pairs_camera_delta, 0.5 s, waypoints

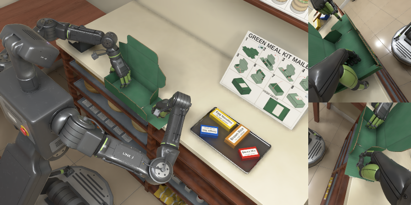R 40 78 1503, 1 71 70, -53 -59 61, 0, tips 33 78 94, 29 110 121, 5 40 64, -10 37 59, -22 38 55. L -187 -111 1673, -20 51 84, -68 -69 25, 66, tips 15 -6 125, 21 -87 125, 4 -87 125, -12 -88 122, -27 -88 110. Base. Camera 2084, 5 -65 -76

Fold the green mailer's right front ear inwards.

R: position x=-32 y=+29 z=-19 rotation rx=-2.2 ry=-8.4 rz=-11.9 thumb thumb_x=+0 thumb_y=+0 thumb_z=+0 index index_x=+0 index_y=+0 index_z=+0 middle middle_x=+0 middle_y=+0 middle_z=+0 ring ring_x=+0 ring_y=+0 ring_z=+0 little little_x=+0 little_y=+0 little_z=+0 | L: position x=-5 y=+4 z=+10 rotation rx=+1.4 ry=-1.2 rz=+1.0 grip=-1 thumb thumb_x=+0 thumb_y=+0 thumb_z=-1 index index_x=-1 index_y=+1 index_z=+1 middle middle_x=+0 middle_y=+0 middle_z=+1 ring ring_x=+0 ring_y=+0 ring_z=+0 little little_x=-1 little_y=-2 little_z=-1 | base forward=+0 left=+0 turn_left=+0.0
